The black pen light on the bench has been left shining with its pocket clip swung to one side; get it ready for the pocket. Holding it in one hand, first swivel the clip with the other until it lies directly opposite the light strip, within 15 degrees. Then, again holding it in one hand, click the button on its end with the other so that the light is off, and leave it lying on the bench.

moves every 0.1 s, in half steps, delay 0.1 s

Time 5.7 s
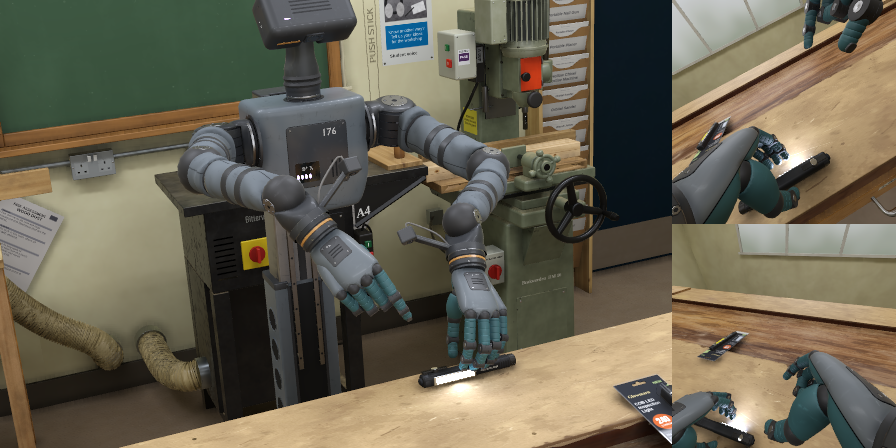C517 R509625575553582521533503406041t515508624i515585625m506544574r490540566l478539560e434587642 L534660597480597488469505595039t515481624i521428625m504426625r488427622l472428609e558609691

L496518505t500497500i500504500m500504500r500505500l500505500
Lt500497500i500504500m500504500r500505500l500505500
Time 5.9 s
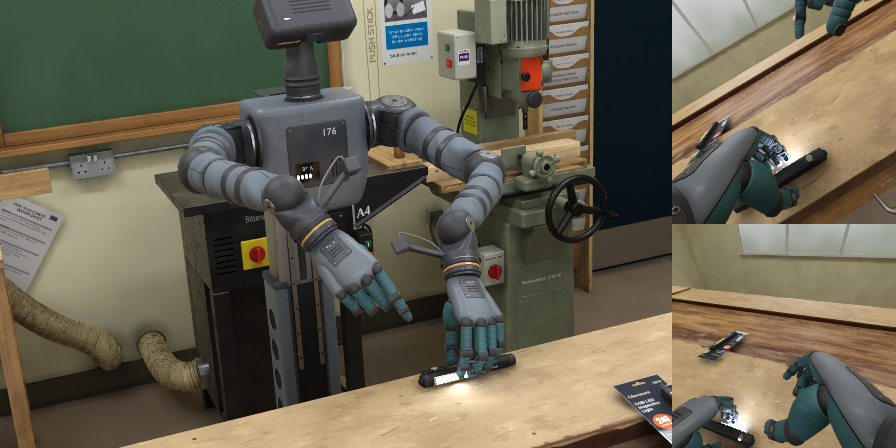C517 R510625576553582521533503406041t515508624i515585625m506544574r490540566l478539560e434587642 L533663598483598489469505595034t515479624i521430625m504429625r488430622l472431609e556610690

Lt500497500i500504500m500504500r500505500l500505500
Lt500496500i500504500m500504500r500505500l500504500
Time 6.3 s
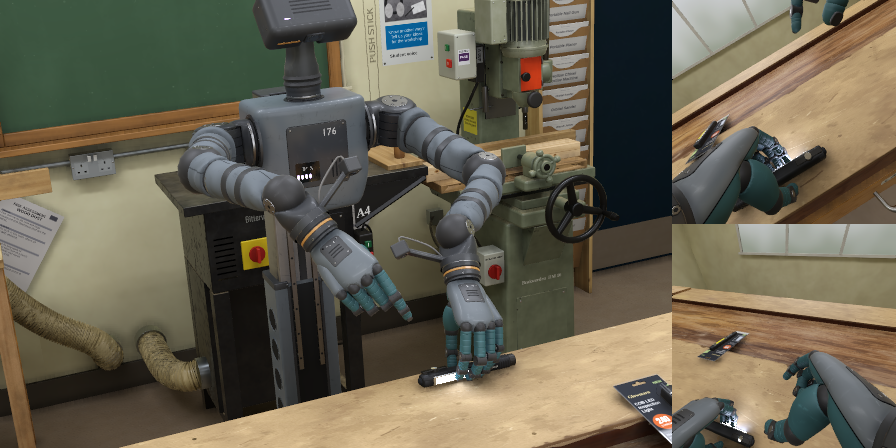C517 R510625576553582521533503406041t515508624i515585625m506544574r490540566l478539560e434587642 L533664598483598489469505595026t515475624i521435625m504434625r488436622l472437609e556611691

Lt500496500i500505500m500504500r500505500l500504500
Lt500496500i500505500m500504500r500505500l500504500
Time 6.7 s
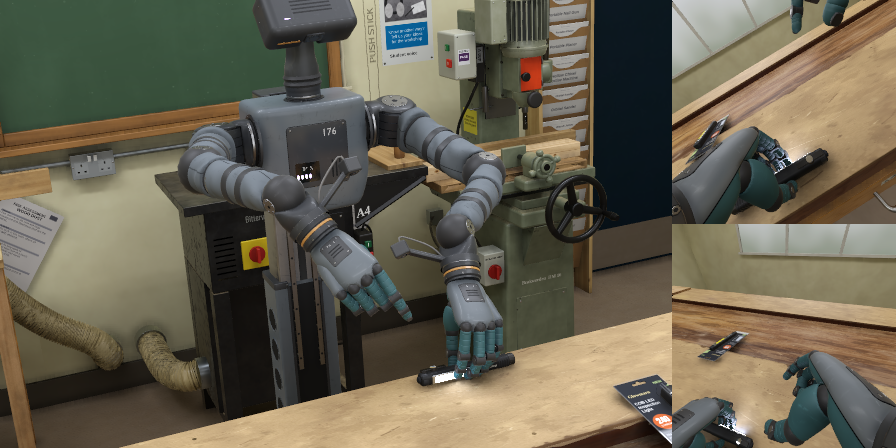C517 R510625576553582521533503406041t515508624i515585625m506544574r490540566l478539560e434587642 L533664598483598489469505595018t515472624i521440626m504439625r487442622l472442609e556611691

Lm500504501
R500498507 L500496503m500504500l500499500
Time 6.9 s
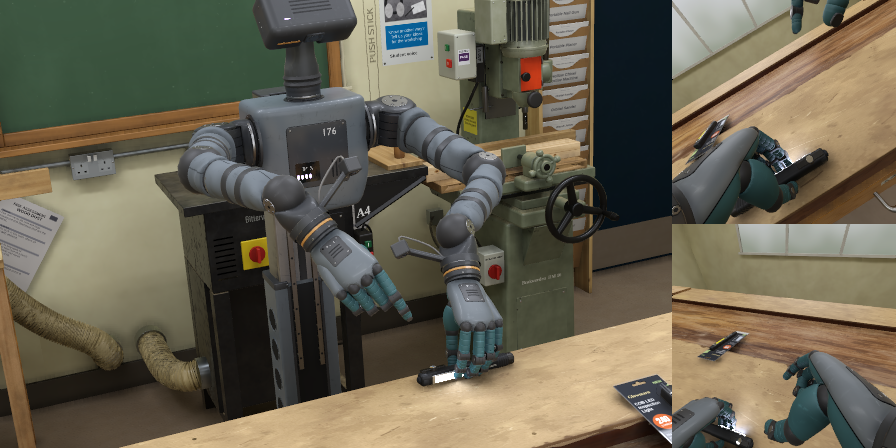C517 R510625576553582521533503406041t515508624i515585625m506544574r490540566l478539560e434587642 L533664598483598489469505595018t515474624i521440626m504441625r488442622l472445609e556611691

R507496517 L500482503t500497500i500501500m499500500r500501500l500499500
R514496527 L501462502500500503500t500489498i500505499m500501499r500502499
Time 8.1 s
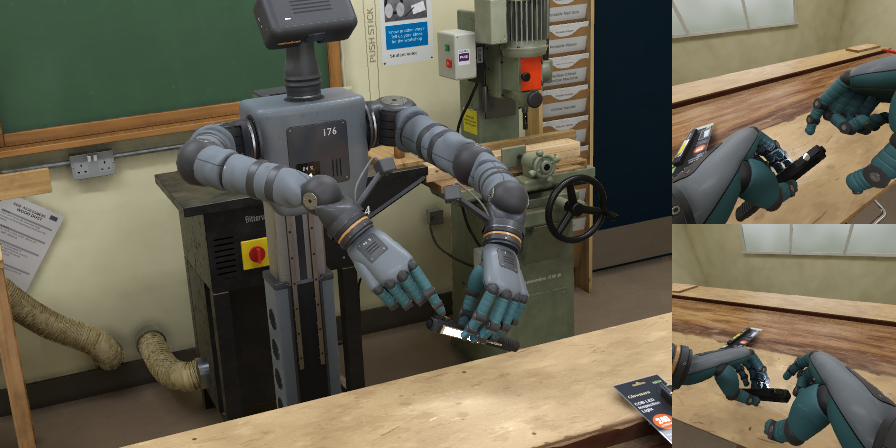C517 R523630589553582521533503406041t515508624i515585625m506544574r490540566l478539560e434584642 L536644589449586489476498597014t516471624i521442626m504443625r487444621l473446609e551605685

hold
L497498507500500500500
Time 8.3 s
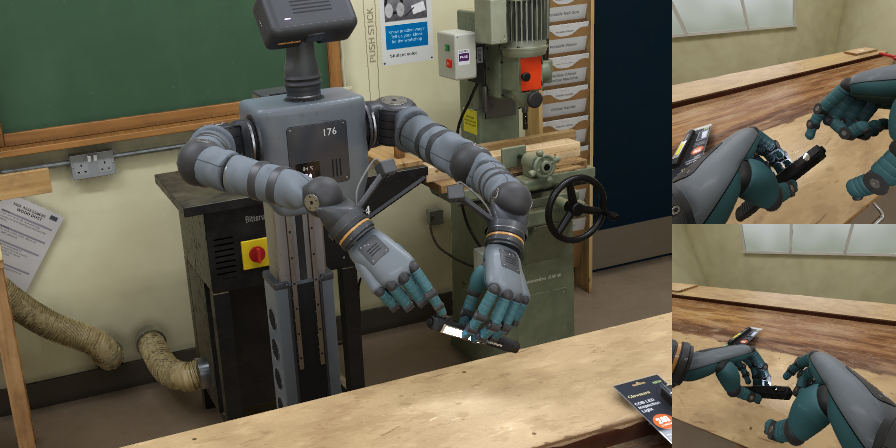C517 R523631589553582521533503406041t515508624i515585625m506544574r490540566l478539560e434585642 L536643588448585489477499597014t516472624i521442626m504443625r487444621l473446609e550605685

hold
hold
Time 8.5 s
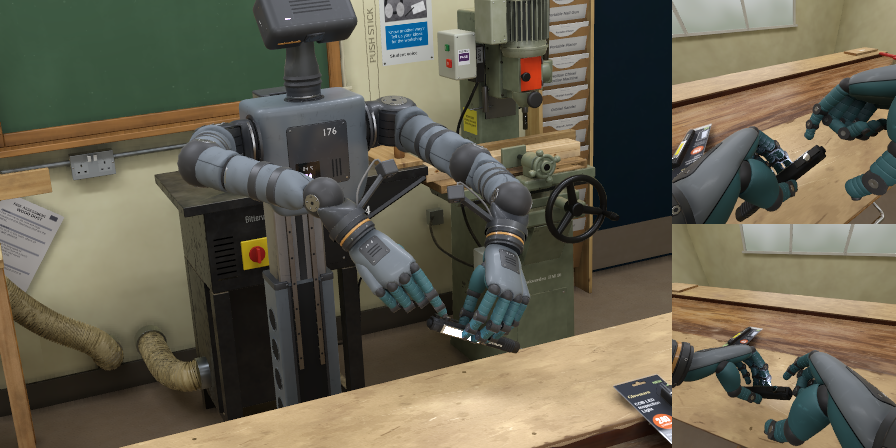C517 R523631589553582521533503406041t515508624i515585625m506544574r490540566l478539560e434585642 L537644588448585489477498597014t516472624i521442626m504443625r487444621l473446609e550605685

hold
hold
L498498511
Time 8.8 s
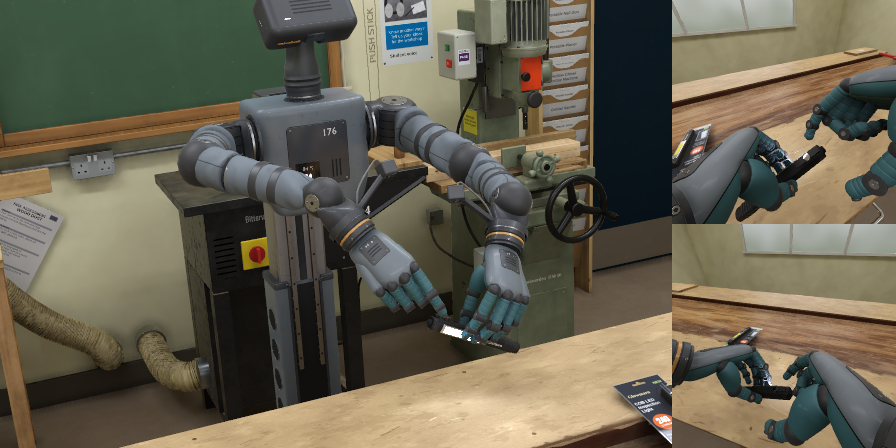C517 R523631589553582521533503406041t515508624i515585625m506544574r490540566l478539560e434585642 L536643588448585489477498597014t516472624i521442626m504443625r487444621l473446609e549604685

L496498512
hold
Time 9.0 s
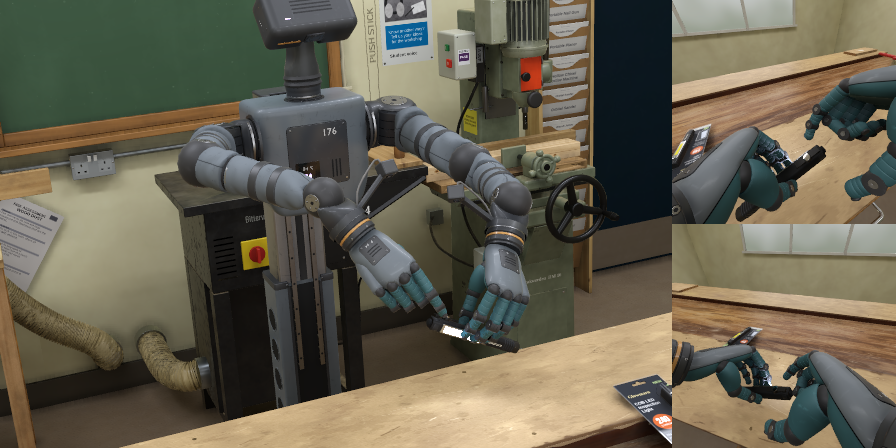C517 R523631589553582521533503406041t515508624i515585625m506544574r490540566l478539560e434585642 L536643588448585489477499597014t516472624i521442626m504443625r487444621l473446609e550605685

hold
R502504506498498501500
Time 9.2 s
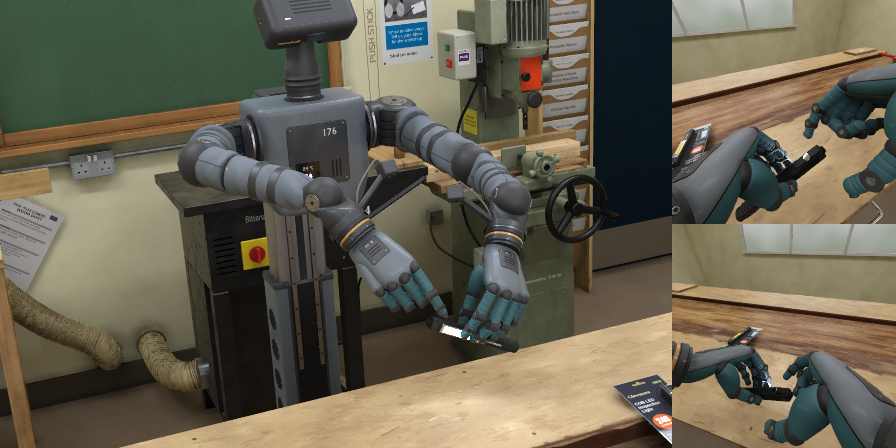C517 R523631589553582521533503406041t515508624i515585625m506544574r490540566l478539560e434585642 L536643589448585489477498597014t516472624i521442626m504443625r487444621l473446609e551605685

R507510510500496503500
R510514510501496504500
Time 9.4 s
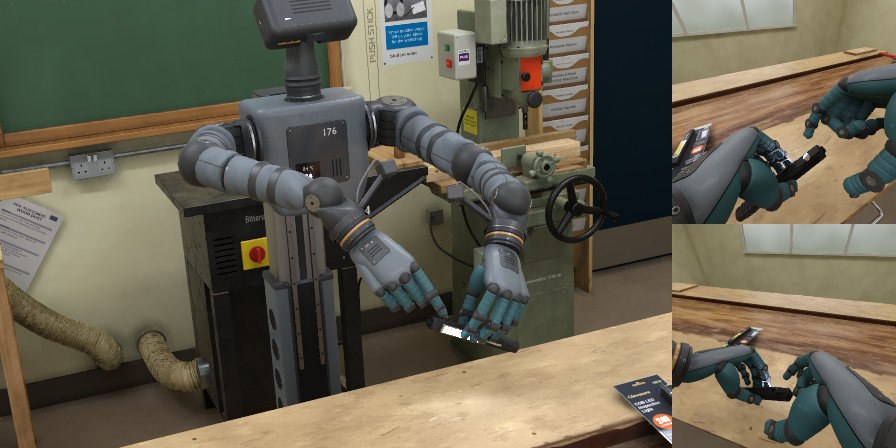C517 R523631590552582521534503406041t515508624i515585625m506544574r490540566l478539560e434585642 L536643589448585489477498597014t516472624i521442626m504443625r487444621l473446609e551605685

R510514510499496506500
R506514513
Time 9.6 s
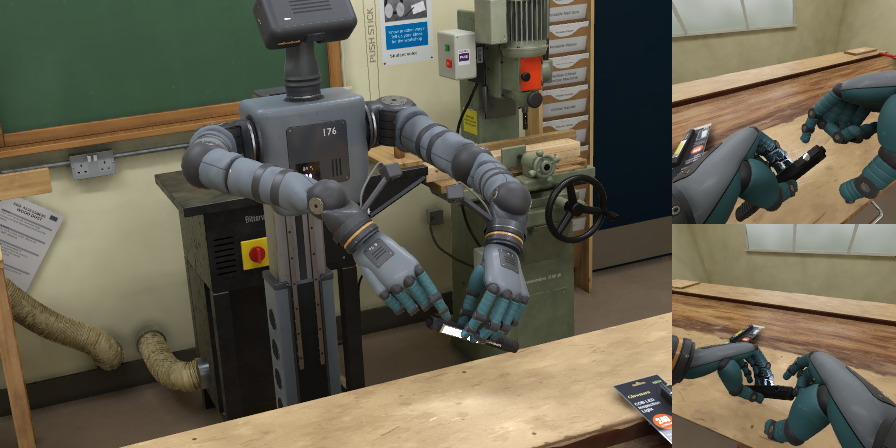C517 R524633590551583523535504407041t515508624i515585625m506544574r490540566l478539560e436586642 L536643589448585489477498597014t516472624i521442626m504443625r487444621l473446609e551605685

R504512512 Lt500479493r501500500
R500504514
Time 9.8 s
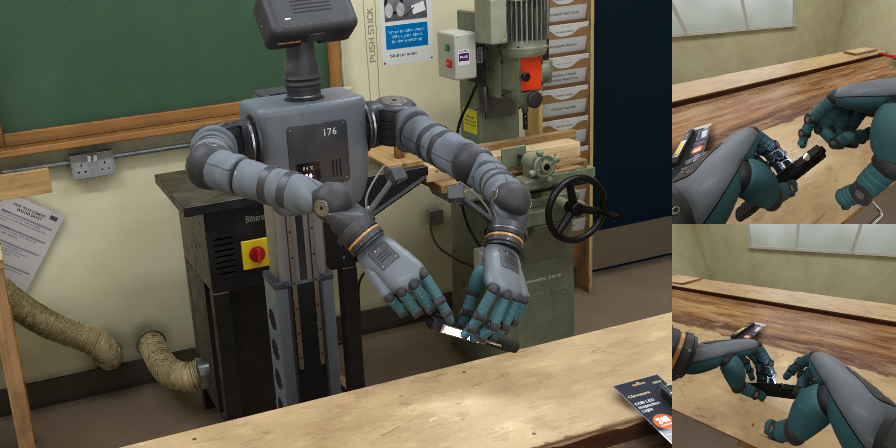C517 R525635591549584523536504407041t515508624i515585625m506544574r490540566l478539560e437586642 L536644589448585489477498597014t516472624i521442626m504443625r487444621l473446609e551605685

R497496517
R494492516
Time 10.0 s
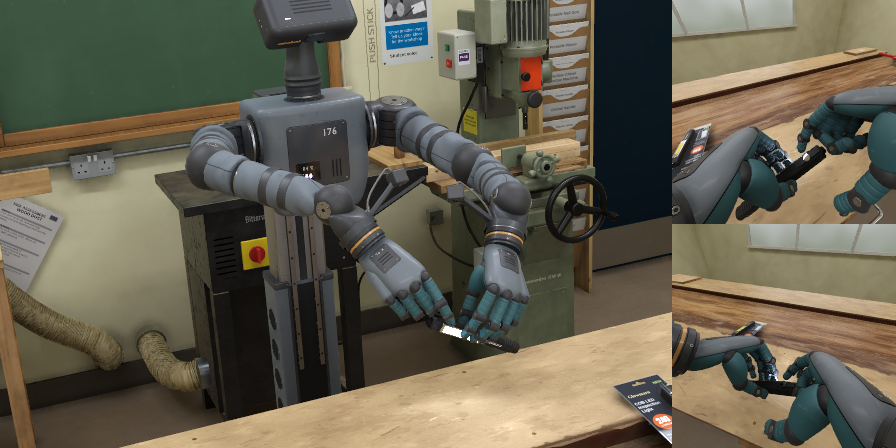C517 R526636592549584523536504407041t515508624i515585625m506544574r490540566l478539560e437586642 L536643589448585489477498597014t515471624i521441626m504443625r488443621l473446609e551605685

R494496519
R494498519
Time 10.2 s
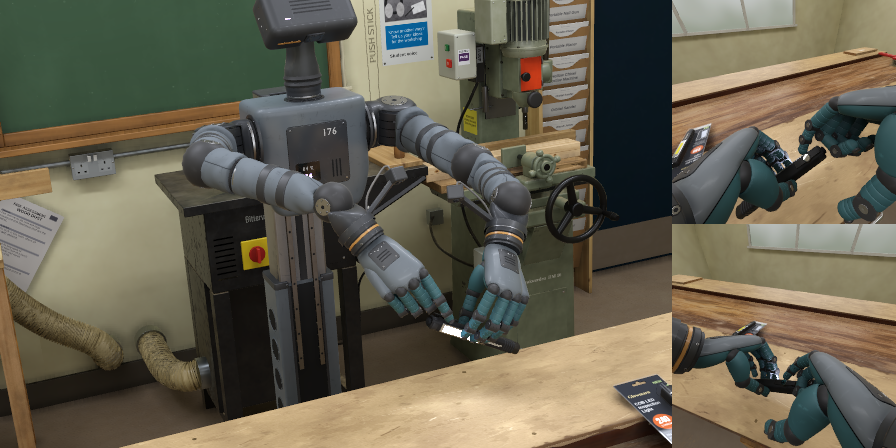C517 R525635593549584523536504407041t515508624i515586625m506544574r490540566l478539560e436585642 L536643589448585489477498597014t515471624i521442626m504443625r488443621l473446609e551605685

R494498516
R494500516i500497500
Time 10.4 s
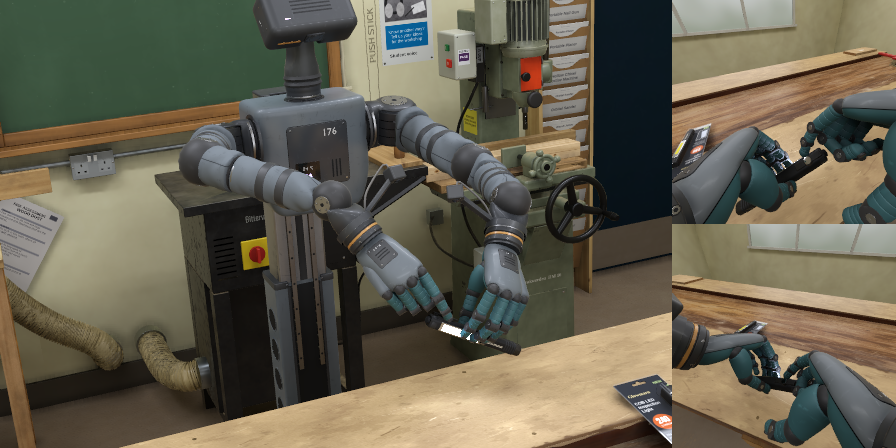C517 R525635595549584523536504407042t515508624i515588625m506544574r490540566l478539560e434584643 L536643589448585489477498597014t514472624i521443625m504443625r488442622l473446609e551605685

R494500516
R493500515i499496500 Lt503479493
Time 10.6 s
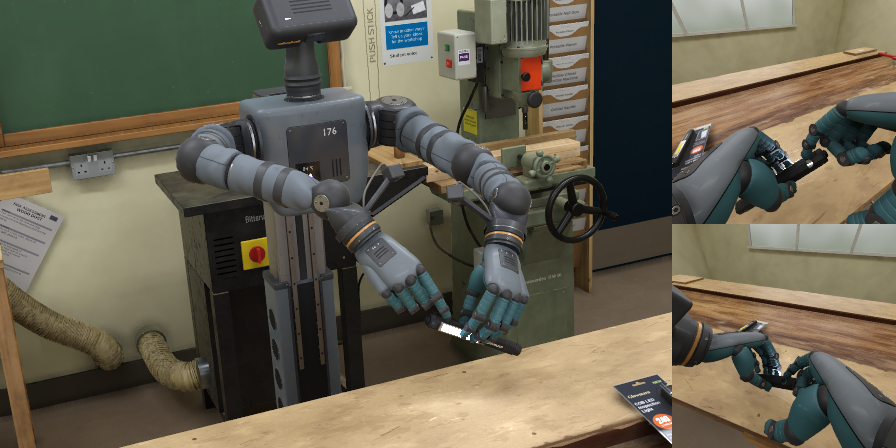C517 R524635596549584523536504407042t515508624i515588625m506544574r490540566l478539560e433583643 L536643589448585489477499597014t514472624i521443625m504443625r488442622l473446609e551605685

R493502515
R492506513i500496501
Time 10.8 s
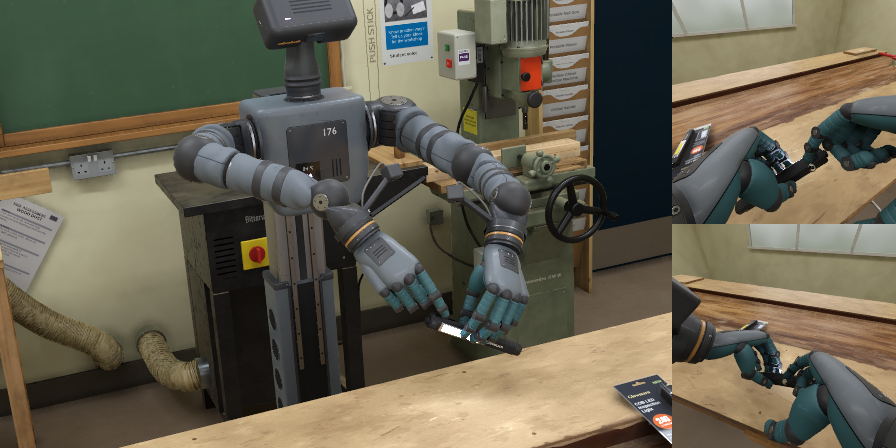C517 R524635597550584523536504407042t515508624i515587625m506544574r490540566l478539560e432583643 L536644589448585489477499597014t514472624i521443625m504443625r488442622l473446609e551605685

R491508511i500495501e502500499
Lt504478493i500510496
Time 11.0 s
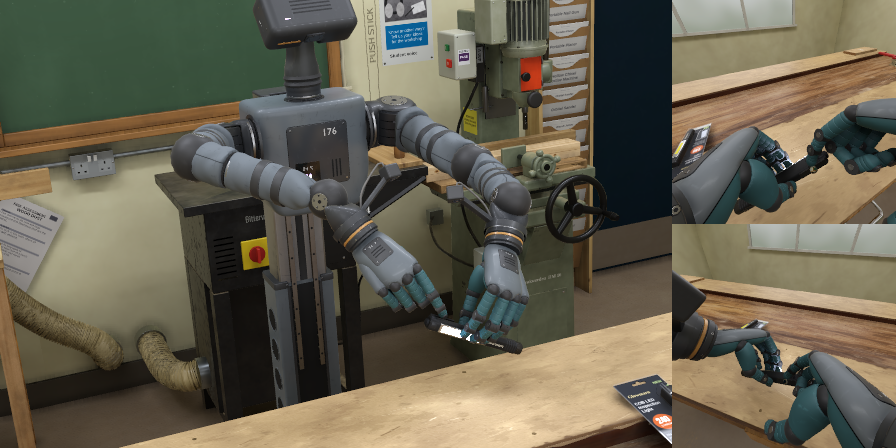C517 R523635598550584522536503407042t515508624i515587625m506544574r490540566l478539560e431582643 L536644589448585489477498597014t514472624i521443625m504443625r488442621l473446609e551605685

hold
R501498509
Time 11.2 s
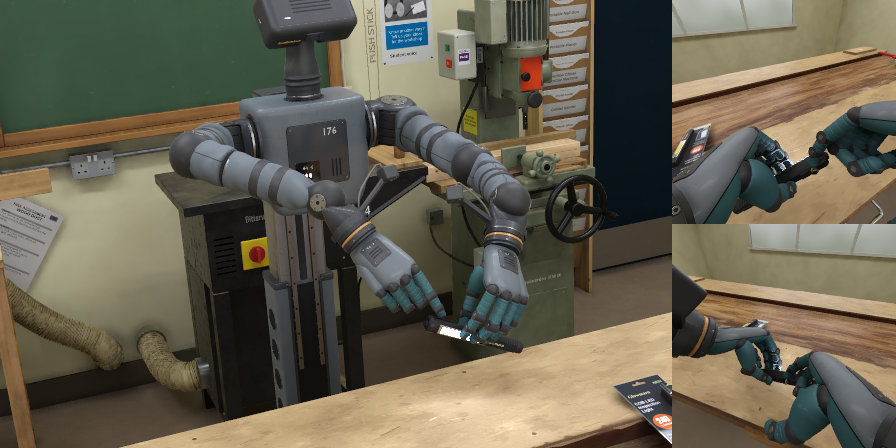C517 R523635599550584522536503407042t515508624i516587626m506544574r490540566l478539560e431581643 L536644589449585489477499597014t514472624i521443625m504443625r488442621l473446609e551605685

R501490509i499495499
R493482507i499495499
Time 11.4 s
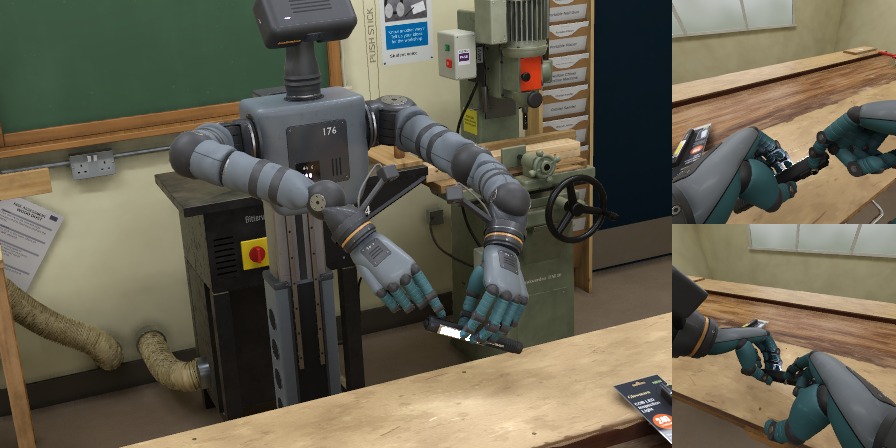C517 R523635599550584522536503407042t515508624i515586626m506544574r490540566l478539560e431581643 L536644589449585489477499597014t514473624i522443625m504443625r488442621l473446609e551605685

R483474504
R477474499i499500500 L499498508501500502500
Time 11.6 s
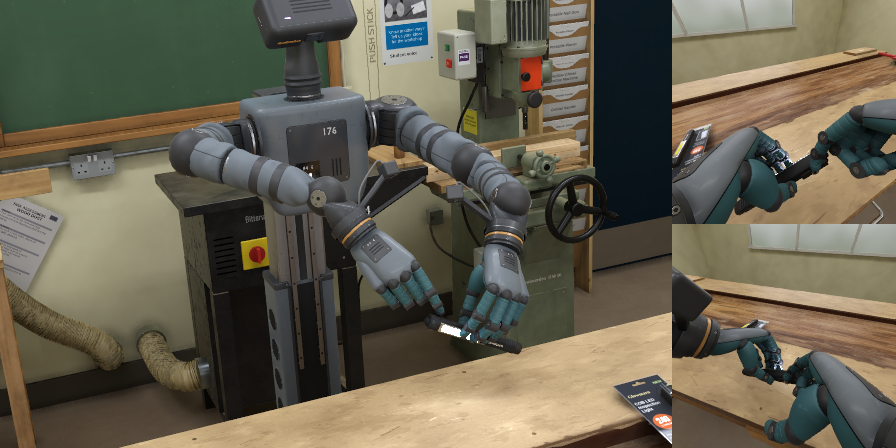C517 R522634599549584523536504407040t515508624i515583625m506544574r490540566l478539560e430580643 L536643589448585489477499597014t515472624i522443625m504443625r488442621l473446609e551605685

R475482496i500503500
R481488497 Lt504478493r499501500
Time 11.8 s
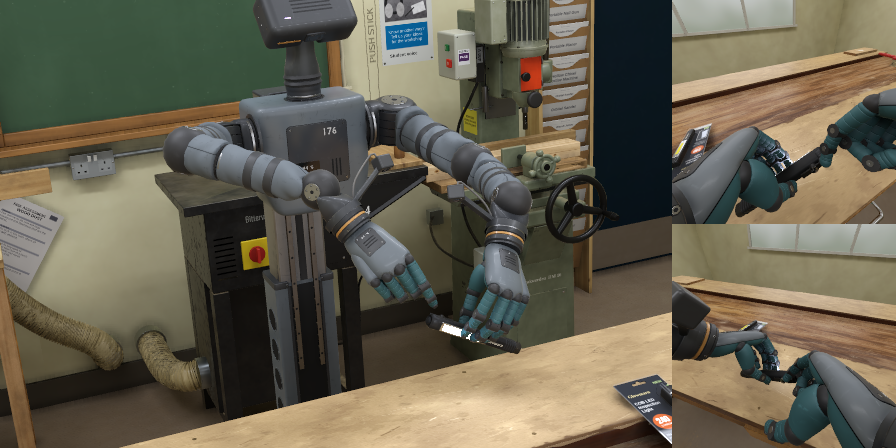C517 R520631599549584523536504407039t515508624i514582625m506544574r490540566l478539560e428579643 L536643589448585489477498597014t515472624i522442625m504443625r488443621l473446609e550605685

R490492500i501503500
hold
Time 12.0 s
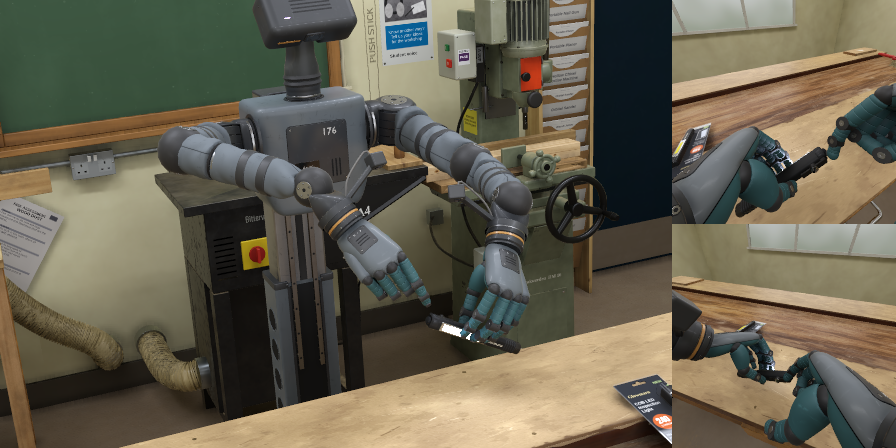C517 R518630598549584523536504407040t515508624i514584625m506544574r490540566l478539560e426579644 L536643589448585489477498597014t515472624i522442625m504443625r488443622l473446609e550605685

hold
hold
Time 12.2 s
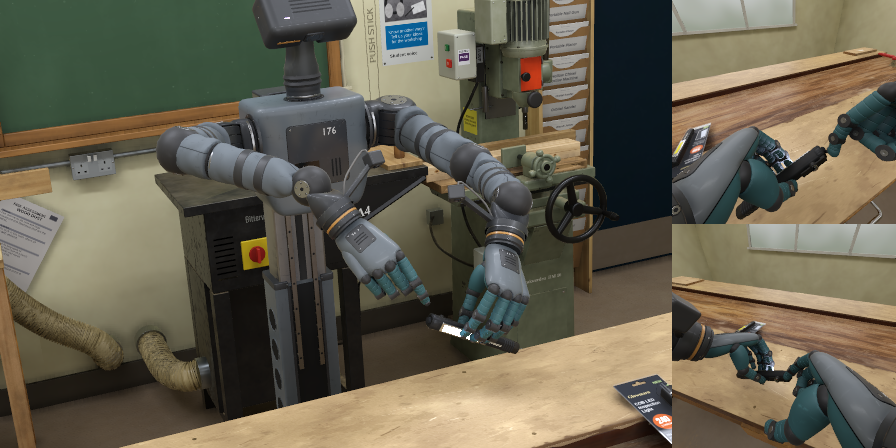C517 R517629598549584523536504407041t515508624i515585625m506544574r490540566l478539560e426579644 L536643589448585489477498597014t516472624i522442626m504443625r487443622l473446609e550605685

Lr500502500
hold
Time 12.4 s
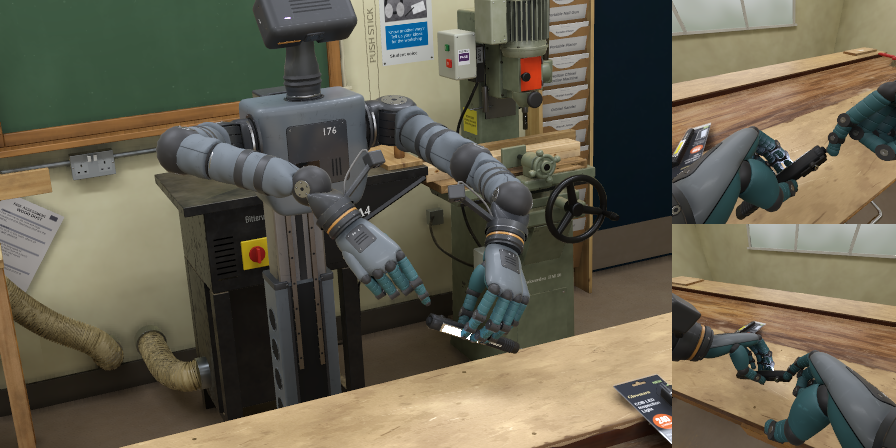C517 R517629598549584523536504407041t515508624i515586625m506544574r490540566l478539560e426579644 L536643589448585489477498597014t516472624i522442626m504443625r487443622l473446609e550605685

R500500503
hold
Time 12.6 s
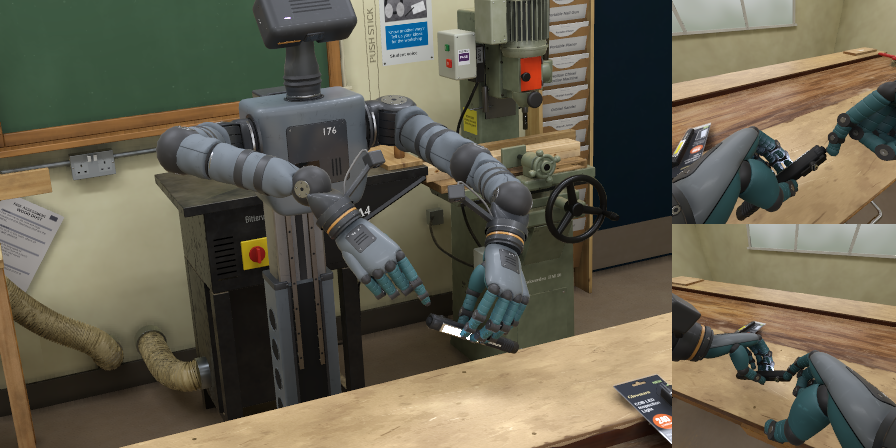C517 R517629598549584523536504407041t515508624i515586625m506544574r490540566l478539560e426579644 L536643589448585489477498597014t516472624i522442626m504443625r487444622l473446609e550605685

Lt502479493i498512495r501502499
hold
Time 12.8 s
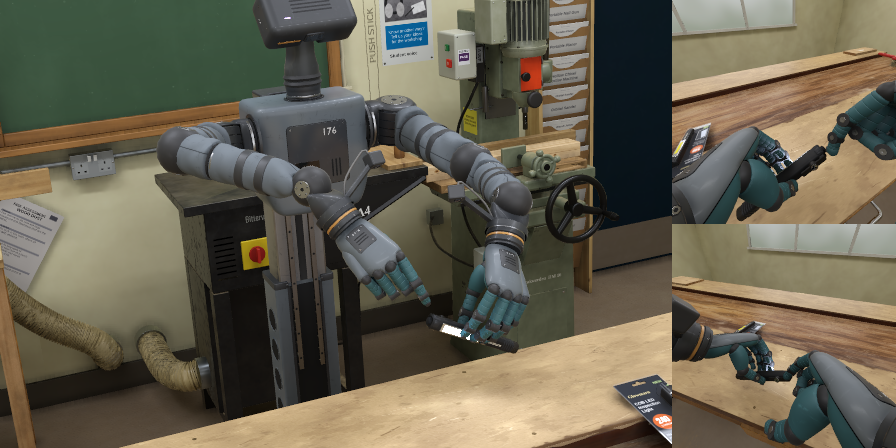C517 R517629598549584523536504407041t515508624i515586625m506544574r490540566l478539560e426579644 L536643589448585489477498597014t516472624i522442626m504443625r487444622l473446609e550605685

hold
R514512510
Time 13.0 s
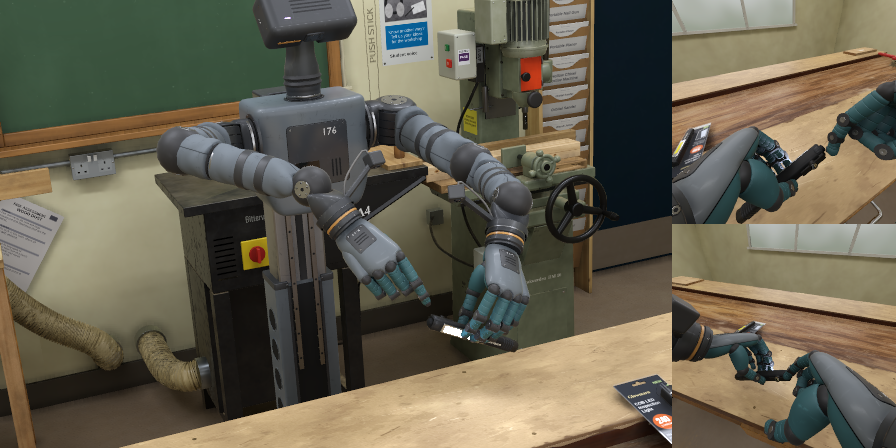C517 R517629598549584523536504407041t515508624i515586625m506544574r490540566l478539560e426579644 L536643589448585489477498597014t516471624i520441625m504443625r488444621l473446609e550605685

R530524515
R531526513
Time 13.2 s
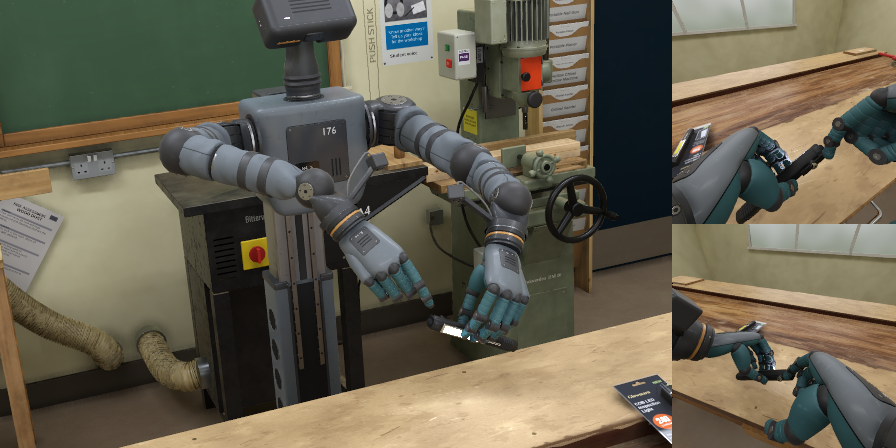C517 R520631598549584523536504407041t515508624i515586625m506544574r490540566l478539560e427579643 L536643589448585489477498597014t516471624i520441625m504443625r488444621l473446609e550605685

R521520505
R507514503
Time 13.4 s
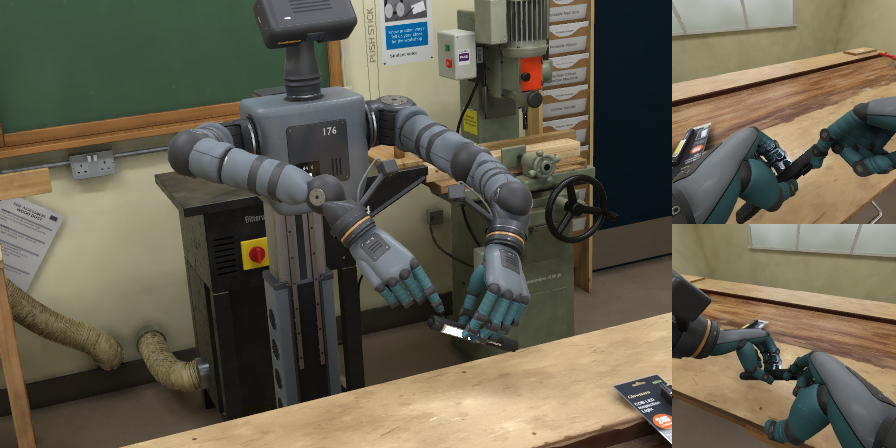C517 R523634599549584523536504407041t515508624i515586625m506544574r490540566l478539560e430580643 L537643589448585489477498597014t516471624i520441625m504443625r488444621l473446609e550605685

R496510505 Lt500479494
R492508506
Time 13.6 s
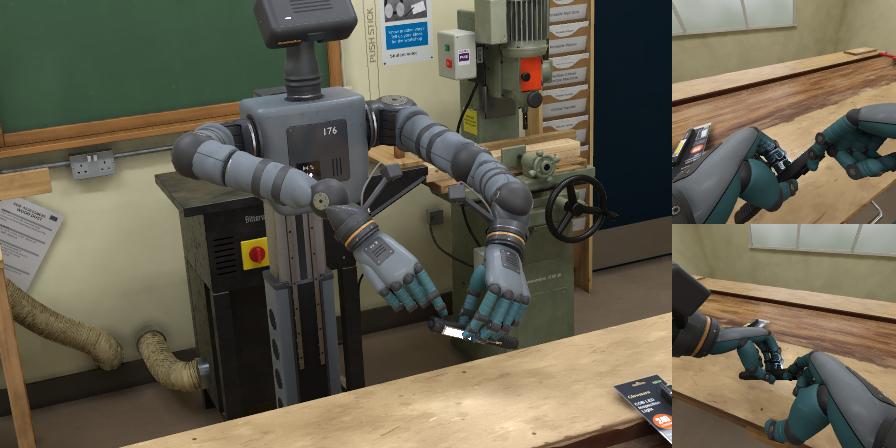C517 R524635599549584523536504407041t515508624i515585625m506544574r490540566l478539560e432581643 L537644589448585489477498597014t517471624i520441625m504443625r488445621l473446609e550605685

R492508503
R494508502
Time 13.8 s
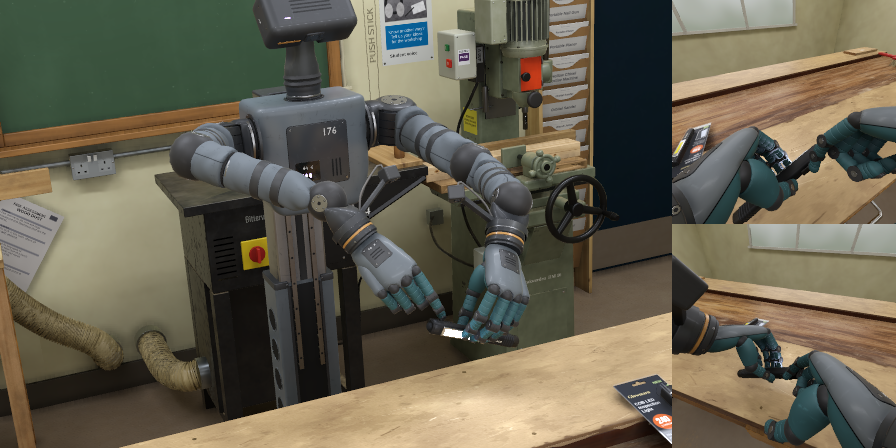C517 R523636599550584523536504407041t515508624i516585625m506544574r490540566l478539560e431582643 L536644589448585489477498597014t516471624i520441625m504443625r488445621l473446609e550605685

R497506502 L497496507
R498504504i499502500
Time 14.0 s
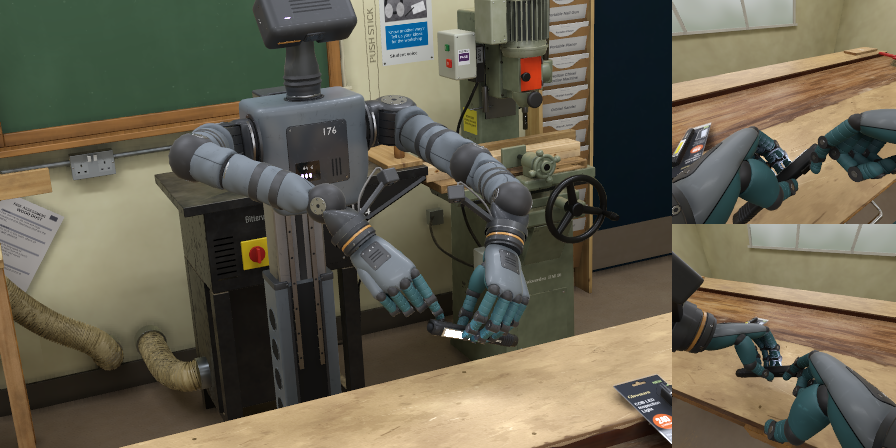C517 R522637599549584523536504407040t515508624i516584625m506544574r490540566l478539560e431582643 L536644589448585489477498597014t517471625i520441625m504443625r488445621l473446609e550605685

R498500504
R502494506
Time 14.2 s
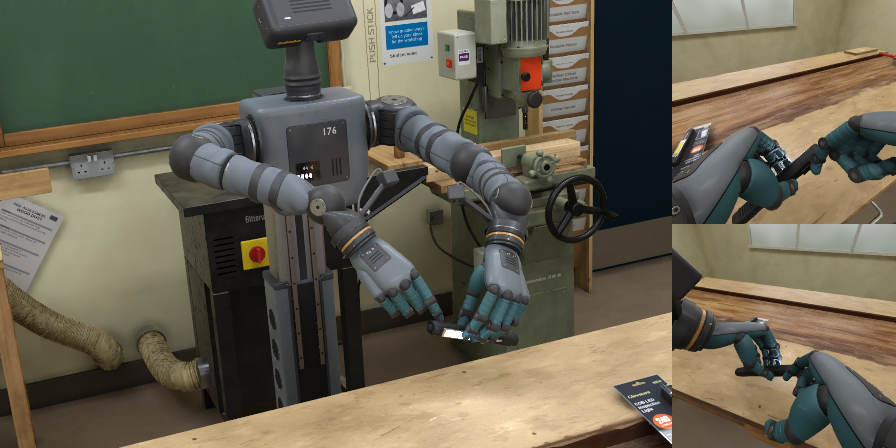C517 R522638599549584523536504407040t515508624i515584625m506544574r490540566l478539560e431582643 L536644589448585489477498597014t517471625i520440626m504443625r488445621l473446609e550605685

R503486508 Lt499480493r500501500
R495476506i499503500
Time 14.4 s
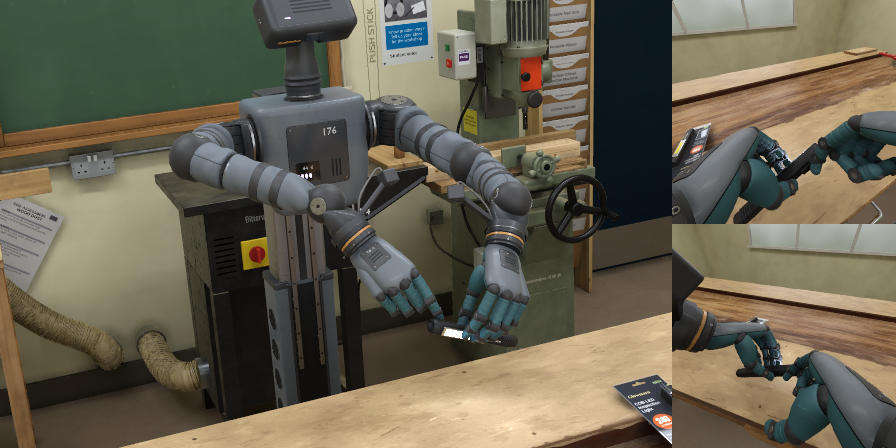C517 R523637599549584523536504407040t515508624i515584625m506544574r490540566l478539560e431582643 L536643589448585489477498597014t517471625i520441625m504443625r488445621l473446609e550605685

R483472504
R476476500i500501500 Lt499480493r500503499
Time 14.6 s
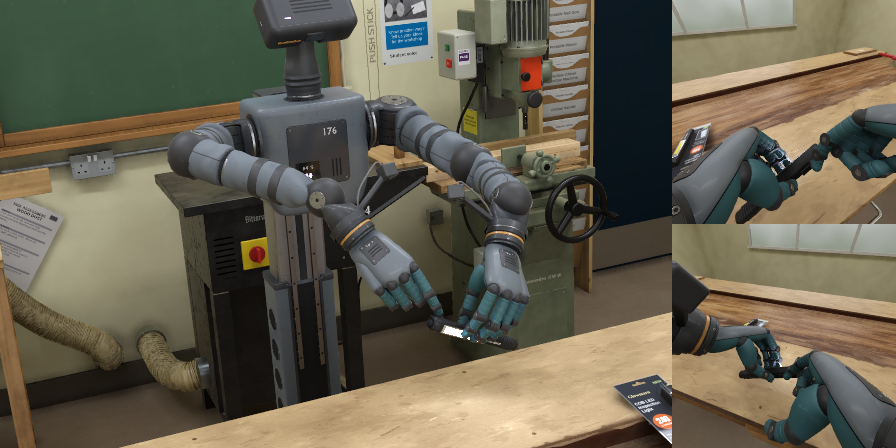C517 R522634599549584523536504407042t515508624i514586625m506544574r490540566l478539560e430581643 L536643589448585489477498597014t516471624i520441625m504443625r488445622l473446609e550605685

R473482497i501499500
R482490498
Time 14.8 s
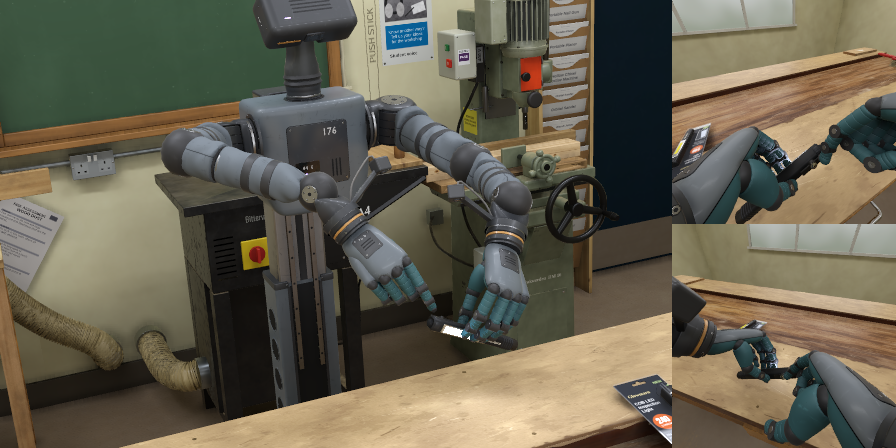C517 R519632599549584523536504407042t515508624i514587625m506544574r490540566l478539560e428580643 L536643589448585489477498597014t516471624i520441625m504443625r488445622l473446609e550605685

R491494501
hold
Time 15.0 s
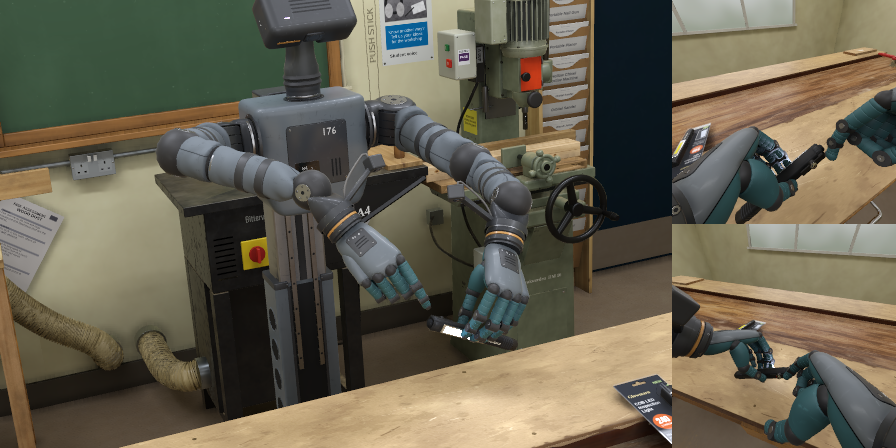C517 R517631598549584523536504407041t515508624i515586625m506544574r490540566l478539560e426580643 L536643589448585489477498597014t516471624i520441625m504443625r487445622l473446609e550605685

hold
hold
R512496496
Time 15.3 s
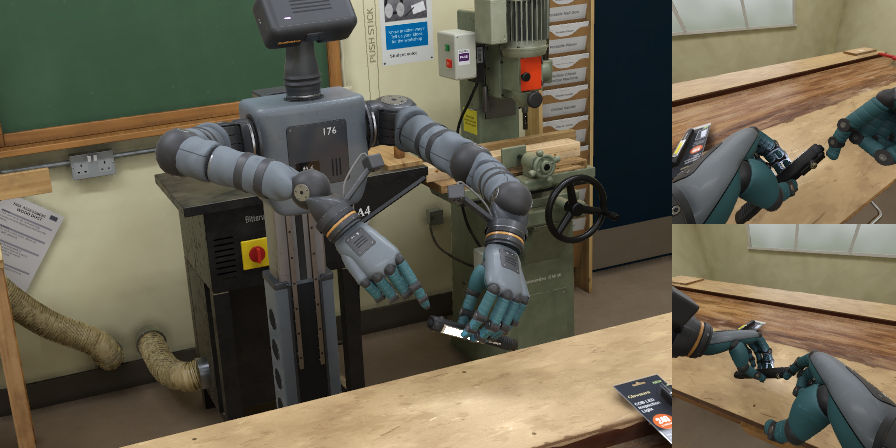C517 R517631598549584523536504407041t515508624i515586625m506544574r490540566l478539560e425580643 L536643589448585489477498597014t516471624i520441625m504443625r487445622l473446609e550605685

R525496487
R529506489 Lt498480494
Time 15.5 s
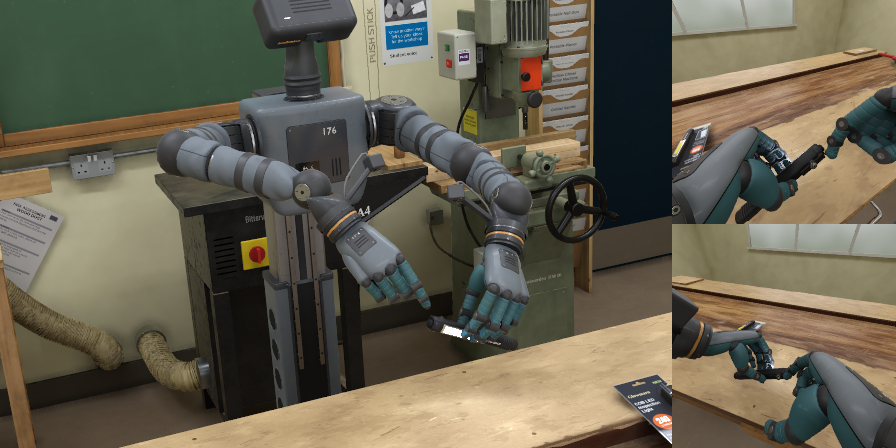C517 R518630597549584523536504407041t515508624i515586625m506544574r490540566l478539560e427580643 L536643589448585489477498597014t516471624i520441625m504443625r487445622l473446609e550605685

R527516496
R519518503
